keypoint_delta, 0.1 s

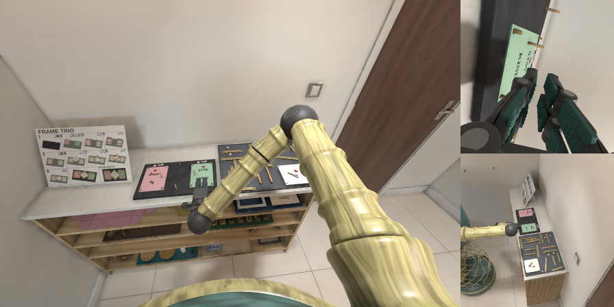R -135 649 547, -10 22 97, -2 -98 22, 13. Base. Head -9 40. Camera 728, 0 65 76, 100 0 0

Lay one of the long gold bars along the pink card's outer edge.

R509479515510522493515499503 B500500500 E500500
